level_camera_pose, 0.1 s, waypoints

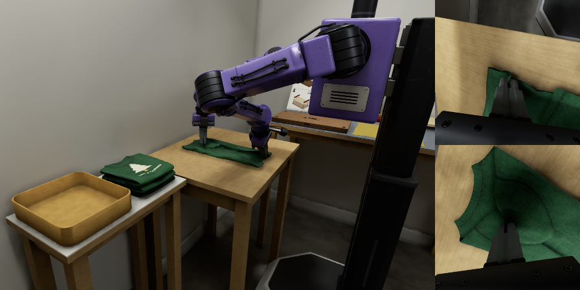R -52 392 1135, 0 100 0, 99 0 16, 3. L 208 406 1036, 25 87 43, -43 50 -75, 4. Base. Camera 1149, 1 34 94, 100 -4 0
R487598534500600500599500516003 L552601509525587543457550425004 B500500500

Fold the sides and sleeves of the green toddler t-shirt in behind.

R487599533500600500599500515005 L552601509524587543457549424005
